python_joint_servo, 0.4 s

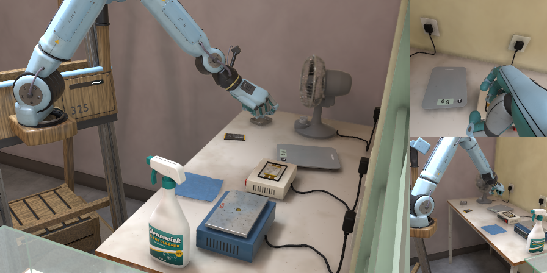R joints -48 28 0 111 -29 -7 67, 662 469 190, -14 47 -87, 94 35 4, 25, tips 16 19 106, 16 75 107, 6 44 73, -10 40 66, -21 39 59. Torso joints 510. Camera 1583 -497 692, -71 58 -40, 62 78 3
arm.servo_j([-0.837, 0.483, -0.003, 1.930, -0.507, -0.119, 1.175])
arm.gripper.move(0.025)
arm.move_thumb(0.016, 0.019, 0.106)
arm.move_index(0.016, 0.075, 0.107)
arm.move_middle(0.006, 0.044, 0.073)
arm.move_ring(-0.010, 0.040, 0.066)
arm.move_little(-0.021, 0.039, 0.059)
torso.move(0.510)

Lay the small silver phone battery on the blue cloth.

arm.servo_j([-0.828, 0.675, -0.083, 1.742, -0.633, 0.039, 1.025])
arm.gripper.move(0.026)
arm.move_thumb(0.017, 0.018, 0.107)
arm.move_index(0.016, 0.075, 0.108)
arm.move_middle(0.006, 0.044, 0.074)
arm.move_ring(-0.010, 0.040, 0.067)
arm.move_little(-0.021, 0.039, 0.060)
